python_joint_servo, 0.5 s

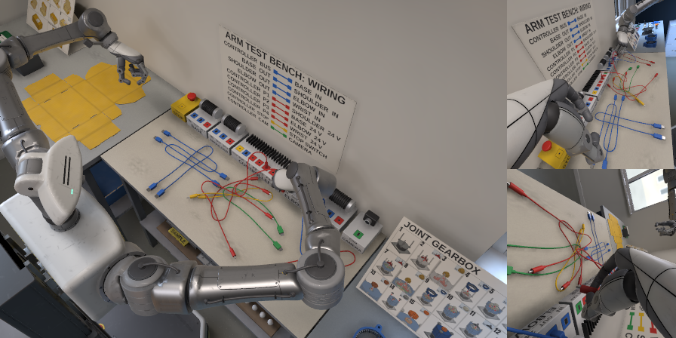R joints 80 69 -81 103 130 -43 -97, 655 -186 947, 47 24 -85, -47 88 -1, 0, tips 19 47 120, 18 68 123, 7 49 68, -11 47 60. L joints 94 100 -100 87 -31 71 132, 522 420 1122, -25 -23 -94, -68 74 0, 10, tips 17 -32 122, 18 -70 123, 7 -47 80, -11 -43 71. Torso joints 679. Base. Camera 8 -637 2058, 45 41 -79, 68 -73 0
right.servo_j([1.398, 1.202, -1.417, 1.803, 2.274, -0.747, -1.695])
right.gripper.move(0.000)
right.move_thumb(0.019, 0.047, 0.120)
right.move_index(0.018, 0.068, 0.123)
right.move_middle(0.007, 0.049, 0.068)
right.move_ring(-0.011, 0.047, 0.060)
left.servo_j([1.634, 1.738, -1.740, 1.523, -0.545, 1.232, 2.308])
left.gripper.move(0.010)
left.move_thumb(0.017, -0.032, 0.122)
left.move_index(0.018, -0.070, 0.123)
left.move_middle(0.007, -0.047, 0.080)
left.move_ring(-0.011, -0.043, 0.071)
torso.move(0.679)
base.move(0.000, 0.000, 0.000)

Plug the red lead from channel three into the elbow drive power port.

right.servo_j([1.253, 1.301, -1.416, 1.915, 2.180, -0.318, -1.812])
right.move_thumb(0.021, 0.073, 0.105)
right.move_index(0.024, 0.037, 0.104)
right.move_middle(0.007, 0.048, 0.067)
left.servo_j([1.636, 1.737, -1.739, 1.521, -0.547, 1.235, 2.310])
left.move_index(0.018, -0.069, 0.123)
left.move_middle(0.007, -0.047, 0.079)
torso.move(0.678)
